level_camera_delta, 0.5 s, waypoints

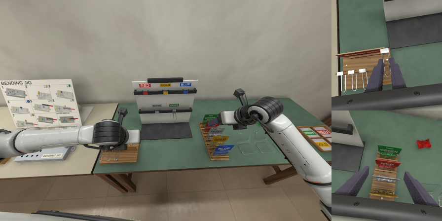R 278 446 358, -2 86 50, 100 0 5, 93. L -165 486 284, -3 90 44, 100 1 5, 17. Base. Head 7 45. Camera 1357, 0 70 71, 100 0 0

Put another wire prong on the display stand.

R500500500500500500500 L594453586500500499495 B500500500
